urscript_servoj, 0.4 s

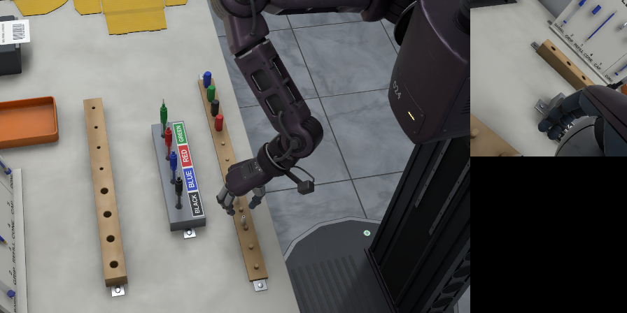R joints 98 9 -130 123 41 -76 134, 408 13 70, 0 0 -100, 100 -5 0, 28, tips 13 20 104, 20 60 105, 6 60 105, -8 34 55, -18 33 50. Torso joints 674. Base. Camera 670 664 1146, -21 -57 -80, -96 27 6
servoj([1.7098, 0.1616, -2.2717, 2.1541, 0.7135, -1.3332, 2.3420])
rq_move(168)
set_thumb([0.013, 0.020, 0.104])
set_index([0.020, 0.060, 0.105])
set_middle([0.006, 0.060, 0.105])
set_ring([-0.008, 0.034, 0.055])
set_little([-0.018, 0.033, 0.050])
set_torso([0.674])
set_base([0.000, 0.000, 0.0000])

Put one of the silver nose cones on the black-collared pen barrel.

servoj([1.6552, 0.1432, -2.2874, 2.1326, 0.6713, -1.3518, 2.3640])
rq_move(169)
set_thumb([0.012, 0.020, 0.104])
set_index([0.020, 0.059, 0.105])
set_middle([0.005, 0.059, 0.105])
set_ring([-0.008, 0.034, 0.056])
set_base([0.000, 0.000, 0.0002])
